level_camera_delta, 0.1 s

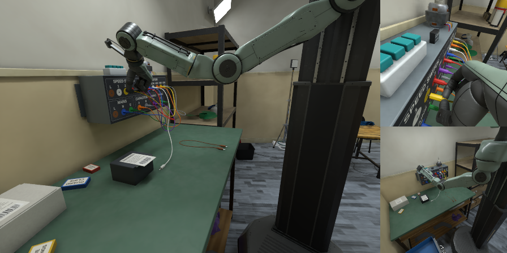R -262 67 788, -42 90 13, 40 5 92, 0, tips 22 47 128, 25 66 130, 8 54 75, -13 52 67. Base. Camera 1173, -1 28 96, 100 3 0

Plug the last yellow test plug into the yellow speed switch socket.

R496500501500500500500t503515492i503486492m500500499r500500499 B500500500
